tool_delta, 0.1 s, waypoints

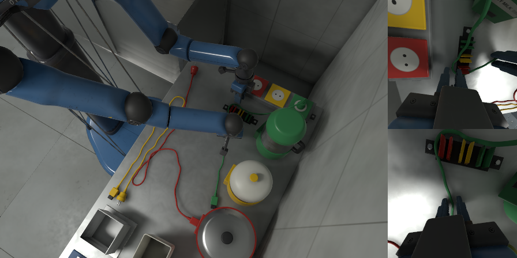R 101 1159 383, 2 99 17, 99 0 -13, 22. L 149 1120 527, -2 98 -20, -58 -17 -79, 17. Base. Camera 1174, -3 94 33, 100 4 0

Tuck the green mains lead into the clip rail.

R500500500501500500497 L500500500 B500500500
